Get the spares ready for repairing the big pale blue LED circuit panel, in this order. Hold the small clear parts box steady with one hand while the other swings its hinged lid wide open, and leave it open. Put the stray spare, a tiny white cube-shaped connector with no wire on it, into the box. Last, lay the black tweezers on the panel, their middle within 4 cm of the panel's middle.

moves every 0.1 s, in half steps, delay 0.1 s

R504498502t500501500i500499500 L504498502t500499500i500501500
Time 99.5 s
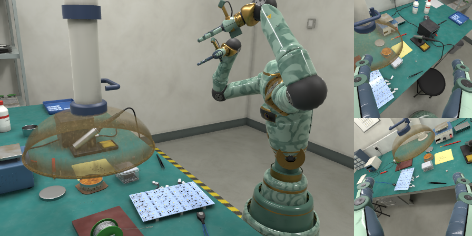C518 R528538542433524430442542570083t500451596i500549597e552583602 L518514470414545525524491597083t500550596i500451597e575542423

R500508496502500501500t500509500i500488500 L499508502498502499500t500490500i500512500
R494520489504500502500t500512500 L493522501496504498500t500490502i500508503
R485542475506500501500t500511499i500490499 L485544500495508496500t500483503i500526503
R478564463511500501500t500508499i500490499 L477568498492512494500t500499499i500502499
R473580454515500500500t500506500i500489500 L469588496490514493500i500496497
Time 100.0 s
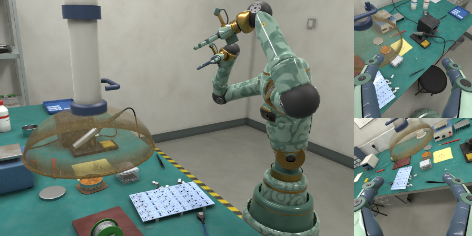C518 R525545538433527431442539571062t500463596i500536597e552586600 L515521470417548528528494596057t500535599i500467600e572546422

R469586448517502501500t500505500i500488500 L466596497489516490500t500504498i500492497
R469588448517500501500t500505500i500488500 L466600497489516490500t500498500i500503499
R471588449517500501500t500506500i500489500 L468600498492514494500t500481500i500529497
R472586452517496501500t500507500i500495500 L471602500496512500500t500499500i500500499
R473582454516492503500t500508500i500495500 L475602502500510504500i500492499
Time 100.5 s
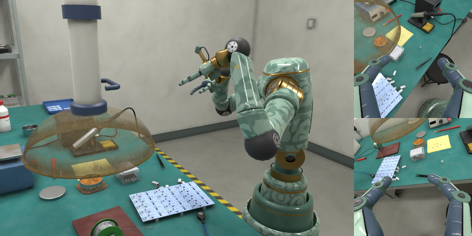C518 R516569524433537436442527576037t500472596i500520597e556598593 L506548469424556534541499591043t500529598i500476597e555576429

R473580459518490504500t500508500i500499500e512520488 L477604502505508509500
R476578462517488506500t500508498i500485495e509514491 L479604503508506511500t500504499
R475578464517486506500t500505500i500499500e505512489 L480604504507506512500
R475578464519486507500t500509498i500487496e501510483 L480604506507506512500
R475576464519486507500t500501501i500506502e499508479 L475602502507508512500
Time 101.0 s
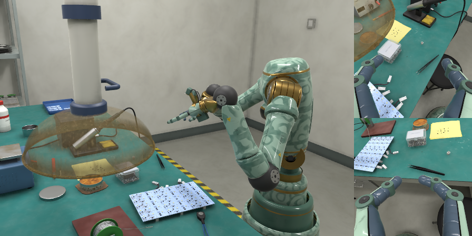C518 R509591513438545435432512573018t500483596i500512595e559604589 L499577470423547543547498588065t500538596i500463597e563608444

R477572465517488506500e497504479 L471598500507508510500
R482560472514490504500 L465590495505510509500
R489542482510492502500 L459580489503512508500
R494522489 L458572487501512507500
L458566487499512506500
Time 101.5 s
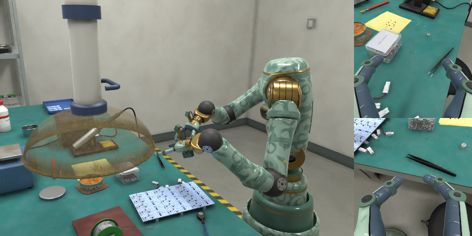C518 R503607505443551436426500567022t500484596i500516597e558605585 L489601468424538552556498583065t500538596i500462597e574619456

L464554488498510504500
L476536491499506502500
L486518496499504502500
hold
hold
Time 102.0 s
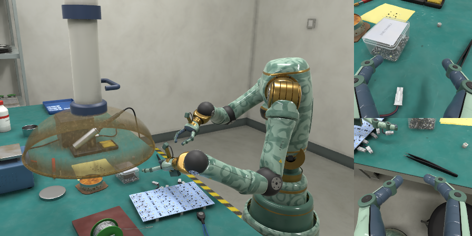C518 R503607505443551436426500567022t500484596i500517597e558605584 L482612466426536557561500579065t500538596i500462597e571619457

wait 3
R504498502 L504496502
L505494503
L504496502
hold
hold
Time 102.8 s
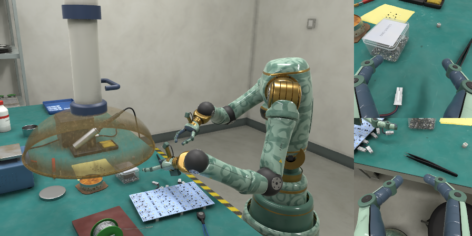C518 R503607505443551436426500567022t500484596i500517597e558605584 L482612466426536557561500579065t500538596i500462597e571619457

R504496502t500505500i500495500 L496500498500504500500
L488504492499508497500
Rt500505500i500495500 L476510485495514496500
Rt500505500i500495500 L467514480495520496500
Rt500504500i500495500 L461516475494524495500
